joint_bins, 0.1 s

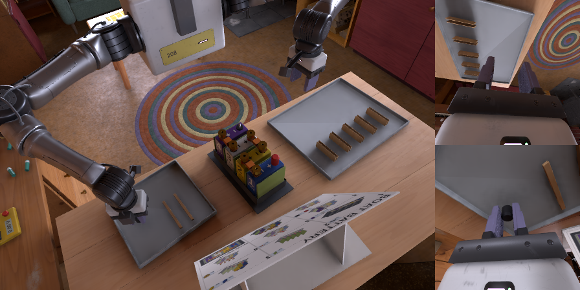R joints 105 61 -123 99 -86 69 59, 511 -395 48, 1 0 -100, 39 92 0, 21. L joints 111 48 -103 116 -76 87 -19, 457 206 208, 0 0 -100, -100 -9 0, 47. Torso joints 479. Base. Camera 954 -295 799, -57 23 -79, 48 87 -10

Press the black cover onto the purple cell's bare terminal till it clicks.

132 126 131 135 129 132 134 0 128 128 128 128 128 128 128 127 128 128 128 128
